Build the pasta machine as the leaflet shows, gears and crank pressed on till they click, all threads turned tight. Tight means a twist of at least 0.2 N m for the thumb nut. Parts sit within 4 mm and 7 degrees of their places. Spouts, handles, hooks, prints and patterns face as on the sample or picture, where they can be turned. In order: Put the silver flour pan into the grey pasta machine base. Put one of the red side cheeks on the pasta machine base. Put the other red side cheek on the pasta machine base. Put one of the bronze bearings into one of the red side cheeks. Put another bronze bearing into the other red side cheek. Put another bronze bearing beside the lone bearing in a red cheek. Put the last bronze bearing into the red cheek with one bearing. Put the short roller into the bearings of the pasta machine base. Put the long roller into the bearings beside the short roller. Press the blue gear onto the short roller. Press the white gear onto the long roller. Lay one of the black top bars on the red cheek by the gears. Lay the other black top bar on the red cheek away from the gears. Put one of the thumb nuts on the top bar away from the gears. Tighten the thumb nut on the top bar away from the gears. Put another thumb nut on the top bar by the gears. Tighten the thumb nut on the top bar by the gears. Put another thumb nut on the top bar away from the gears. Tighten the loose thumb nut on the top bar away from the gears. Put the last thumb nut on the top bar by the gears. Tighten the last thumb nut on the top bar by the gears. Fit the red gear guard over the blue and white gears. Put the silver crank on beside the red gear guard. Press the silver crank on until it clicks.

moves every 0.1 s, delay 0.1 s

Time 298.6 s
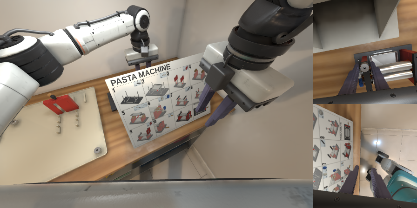C552 R536573291500600500533500406037e610504279 L487601358500600500413500451035e435538304

L500500500500449500500
L500500500500449500500e499500499
L500500500500449499500
L500500500500449499500
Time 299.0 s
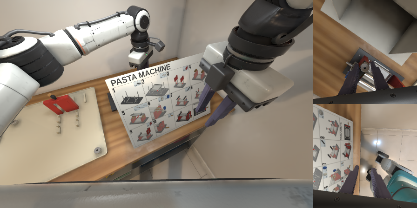C552 R536573291500600500533500406037e610504279 L487601358500600500472500404035e435538304

L500501500500449500500e501499500
L500500500500448500500
L500499500500448500500
L500500500499449500500
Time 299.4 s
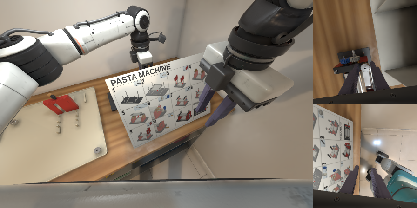C552 R536573291500600500533500406037e610504279 L487601358500600501548501412035e434538304

L500500500499449499500e502498501
L500500500500449500500
L500500500500449500500
L501501499500449500500
